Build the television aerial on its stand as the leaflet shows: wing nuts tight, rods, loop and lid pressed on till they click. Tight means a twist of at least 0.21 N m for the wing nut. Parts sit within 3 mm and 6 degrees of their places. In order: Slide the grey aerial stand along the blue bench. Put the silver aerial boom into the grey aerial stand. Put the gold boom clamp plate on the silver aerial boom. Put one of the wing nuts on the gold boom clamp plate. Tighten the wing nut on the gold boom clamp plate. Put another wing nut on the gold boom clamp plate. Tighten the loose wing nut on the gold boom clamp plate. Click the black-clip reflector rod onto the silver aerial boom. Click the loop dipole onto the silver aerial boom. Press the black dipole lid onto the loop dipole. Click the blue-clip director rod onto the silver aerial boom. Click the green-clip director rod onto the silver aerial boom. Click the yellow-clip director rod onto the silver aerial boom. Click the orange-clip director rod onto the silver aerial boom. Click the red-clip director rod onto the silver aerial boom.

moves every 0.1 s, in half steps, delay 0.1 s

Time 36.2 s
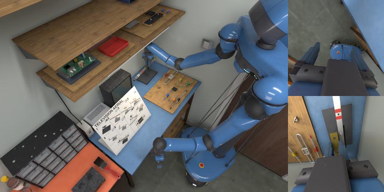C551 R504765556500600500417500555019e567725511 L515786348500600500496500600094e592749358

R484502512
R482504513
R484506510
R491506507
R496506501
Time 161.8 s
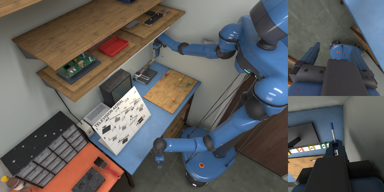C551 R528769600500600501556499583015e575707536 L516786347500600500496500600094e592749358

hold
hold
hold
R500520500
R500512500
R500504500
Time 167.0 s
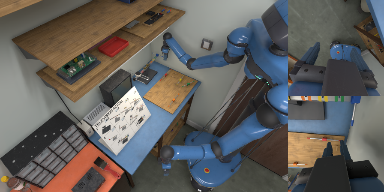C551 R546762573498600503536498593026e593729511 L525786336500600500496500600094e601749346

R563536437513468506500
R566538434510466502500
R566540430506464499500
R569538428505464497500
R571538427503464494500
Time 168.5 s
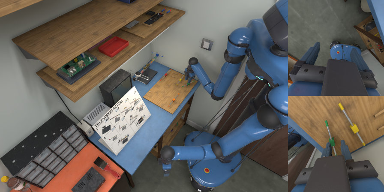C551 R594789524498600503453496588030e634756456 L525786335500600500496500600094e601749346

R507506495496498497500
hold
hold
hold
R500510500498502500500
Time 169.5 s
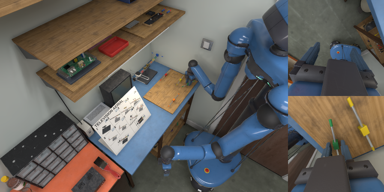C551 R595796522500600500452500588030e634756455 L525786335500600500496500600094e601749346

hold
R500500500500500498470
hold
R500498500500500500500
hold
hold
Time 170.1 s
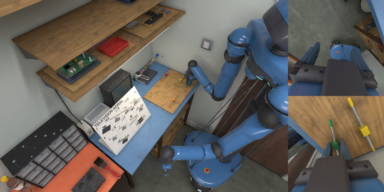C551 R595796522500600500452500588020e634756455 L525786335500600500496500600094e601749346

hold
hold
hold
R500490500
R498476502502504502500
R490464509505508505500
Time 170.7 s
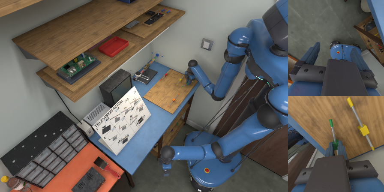C551 R595793522499600500453499588015e634756456 L525786335500600500496500600094e601749346

R484458513509510506500
R484466513509510506500
R488478512506506503500
R493490507502504502500
hold
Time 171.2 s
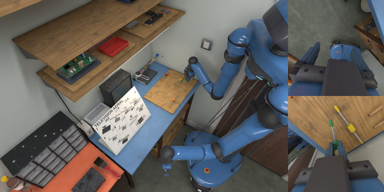C551 R592786526496600507459492591015e633756458 L525786335500600500496500600094e601749346

hold
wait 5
B502498500
B509493500
B518485500
R495504503 B524480500
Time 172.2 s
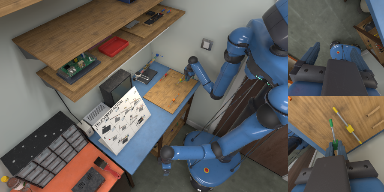C551 R590785527495600507460492591015e629756461 L523786337499600500496500600094e597749349

B524480500
B518485500
B509492500
hold
hold
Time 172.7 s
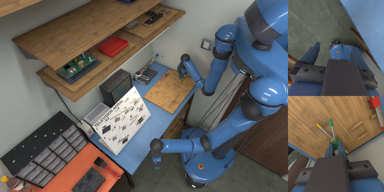C551 R578787536496600506460493591015e620756468 L511786346501600499496501600094e589749356

hold
hold
hold
hold
hold
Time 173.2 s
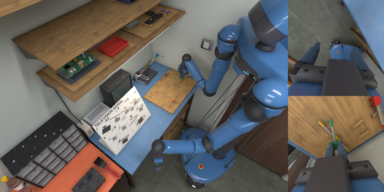C551 R579786535496600506460492591015e621756467 L513786345500600500496500600094e589749355

hold
hold
R490494511500506500500
R476490524502512502500
R459484542503518505500
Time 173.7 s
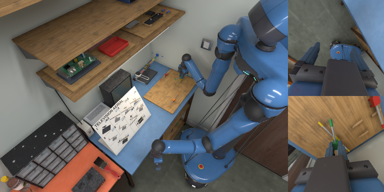C551 R579785536496600507462492592015e620756468 L513786344500600500496500600094e589749355

R446476556503526507500
R439470565503532507500
R436468568503534509500
R434466568501534508500
R432466568499532506500
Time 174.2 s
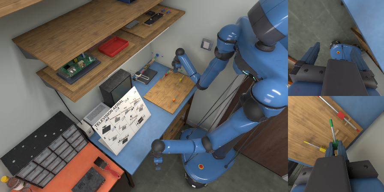C551 R565779551493599511487488598015e609754485 L513786345500600500496500600094e589749355

R432468568497534504500
R432468568495534503500
R432468566494534501500
R435466564492534499500
R433468564492534499500
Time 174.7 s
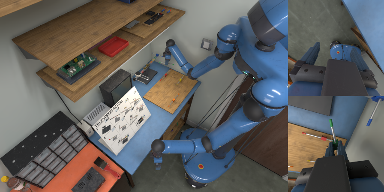C551 R546770570493599509519492598015e593744505 L513786345500600500496500600094e589749355

R433470562494532499500
R438476557494530499500
R445480550492526497500
R455488537494522497500
R465494529496516497500
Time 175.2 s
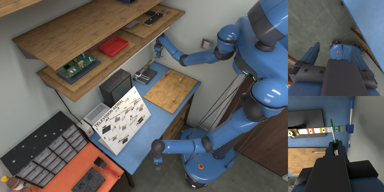C551 R527763587499600502549499587015e575719526 L513786345500600500496500600094e589749355

R476500520496510497500
R484504513498506500500
R491506507500504500500
R497506504
hold
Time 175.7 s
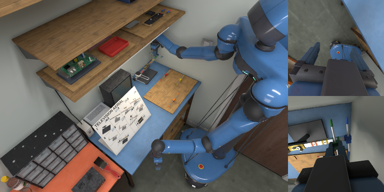C551 R522764592500600500556500583015e571711529 L513786345500600500496500600094e589749355

hold
hold
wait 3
R500498502
hold
hold
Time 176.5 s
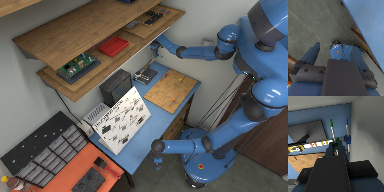C551 R522764592500600500556500583015e571711530 L513786345500600500496500600094e589749355

hold
R500508498
R500516498
R500518498
R500516498
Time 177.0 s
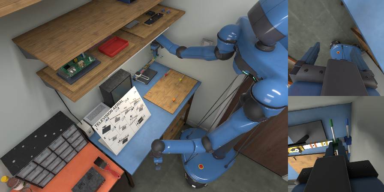C551 R522766592500600500556500583015e572711529 L513786345500600500496500600094e589749355

R500514500
R500514500
R500514500
R500520500
R500526500
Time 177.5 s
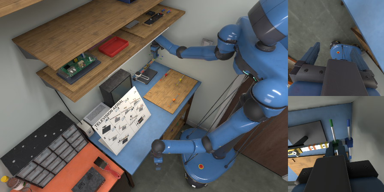C551 R522769592500600500556500583015e571711530 L513786345500600500496500600094e589749355

R500530500
R500530498
hold
hold
R500520498
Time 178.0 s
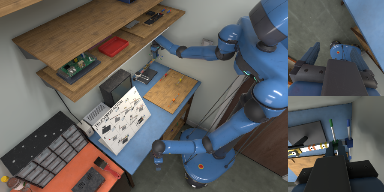C551 R522769592500600501556499583015e571711530 L514786344500600500496500600094e589749355

R500512498
R500504498
R500496498
R500494498
hold
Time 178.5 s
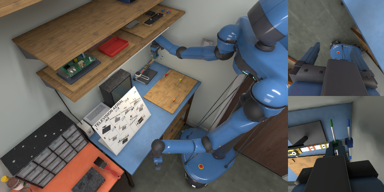C551 R522769592500600500556500583015e572712529 L513786345500600500496500600094e589749355

hold
R500498500
R500500500500498500511
R500502500
hold
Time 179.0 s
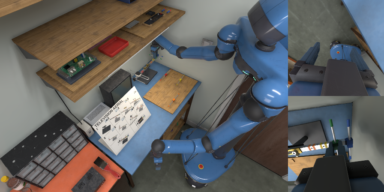C551 R522769592500600500556500583015e572711529 L513786345500600500496500600094e589749355

hold
hold
hold
R503482496500498500500
R504466490500494500500
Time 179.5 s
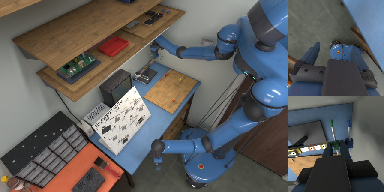C551 R522768592500600500555500584026e572712529 L513786345500600500496500600094e589749355

R506458475502482500500
R511460457504470503500
R520478442505464505500
R527498436507464505500
R531516434510464504500
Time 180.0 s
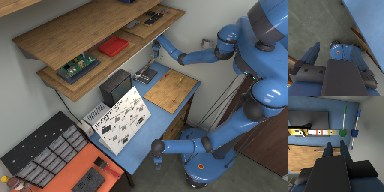C551 R525760581497600504534498594026e575723522 L513786345500600500496500600094e589749355

R534524439510462504504
R538528443508462503500
R541528448506464501500
R545528451506464499500
R546528453506464499500
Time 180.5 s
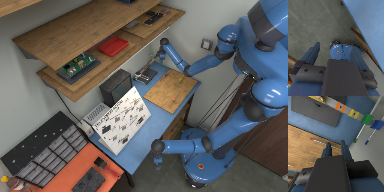C551 R535767565491599510500490599030e587741506 L513786345500600500496500600094e589749355

R550530454506464499500
R554530456507466497500
R556528459503466494500
R557528461501464494500
R557528463501464492500
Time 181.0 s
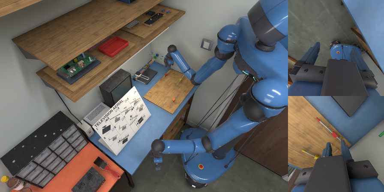C551 R550775553490599512466485593030e600751492 L513786345500600500496500600094e589749355

R558528465499464492500
R560528467499464492500
R560530465499464492500
R560530467497466491500
R560528469495466491500
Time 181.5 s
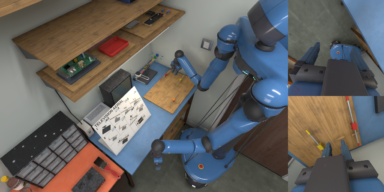C551 R566783543493599509435489575030e612755480 L513786345500600500496500600094e589749355

R553526472495470493500
R545524475495474493500
R533518483495480493500
R522514487497486495500
R513510492496494497500
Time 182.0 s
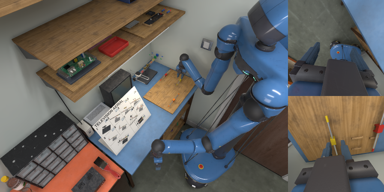C551 R578789537498600503418497558030e618756471 L513786345500600500496500600094e589749355

R507506497
hold
hold
hold
R500512500498500498500
R500524498496500497500
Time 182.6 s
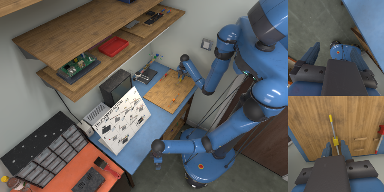C551 R579791536499600502417498556030e619756470 L513786345500600500496500600094e589749355

R500526500
R500522500
R500512500
hold
hold
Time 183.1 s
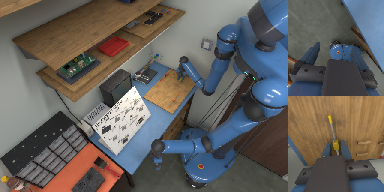C551 R579796536500600500417500556030e619756470 L513786345500600500496500600094e589749355

R500500500500500500470
hold
hold
hold
hold
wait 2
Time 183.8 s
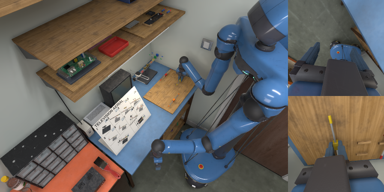C551 R579796536500600500417500556015e619756470 L513786345500600500496500600094e589749355

hold
R498482502502502500500
R495466503504506503500
R491464507505512505500
R486468510507516505500
R484470510507518505500
